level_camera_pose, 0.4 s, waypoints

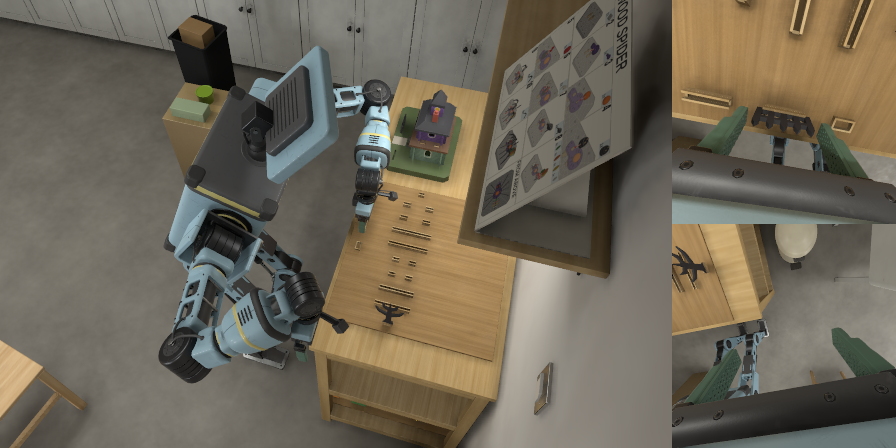R -73 1250 530, 1 100 1, -25 1 -97, 110. L 86 1580 1086, 0 100 -1, -29 -1 -96, 84. Base. Camera 1634, -1 83 56, 100 1 0
R482812383501600501475501403110 L522895522500600499471499404084 B500500500

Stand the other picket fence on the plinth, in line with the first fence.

R482812382500600500475500403110 L522899522499600499471499404084
